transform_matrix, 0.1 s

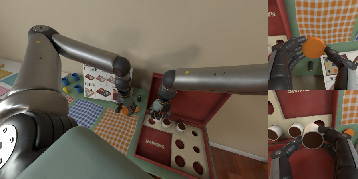R 457 75 142, 1 1 -100, -21 98 1, 46, tips 0 -34 145, 23 19 147, 0 30 147, -23 21 147. L 372 257 167, 0 0 -100, -12 99 0, 53, tips 0 36 145, 23 -25 147, 0 -34 146, -23 -25 147. Base. Head 32 46. Camera 124 45 682, 59 36 -72, 52 -85 0
right matrix: -0.977 -0.213 0.007 0.457 -0.213 0.977 0.008 0.075 -0.008 0.006 -1.000 0.142; gripper: 0.046; thumb: 0.000 -0.034 0.145; index: 0.023 0.019 0.147; middle: 0.000 0.030 0.147; ring: -0.023 0.021 0.147
left matrix: -0.993 -0.118 -0.004 0.372 -0.118 0.993 0.004 0.257 0.004 0.004 -1.000 0.167; gripper: 0.053; thumb: 0.000 0.036 0.145; index: 0.023 -0.025 0.147; middle: 0.000 -0.034 0.146; ring: -0.023 -0.025 0.147
base: 0.000 0.000 0.000
head: 0.551 0.799

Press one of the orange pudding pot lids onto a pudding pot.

right matrix: -0.977 -0.213 0.011 0.464 -0.213 0.977 0.012 0.093 -0.013 0.009 -1.000 0.121; gripper: 0.032; thumb: 0.000 -0.020 0.142; index: 0.023 0.013 0.145; middle: 0.000 0.023 0.145; ring: -0.023 0.014 0.145
left matrix: -0.993 -0.118 -0.004 0.372 -0.118 0.993 0.004 0.256 0.004 0.004 -1.000 0.167; gripper: 0.038; thumb: 0.000 0.023 0.142; index: 0.023 -0.017 0.145; middle: 0.000 -0.029 0.146; ring: -0.023 -0.017 0.145
head: 0.548 0.798
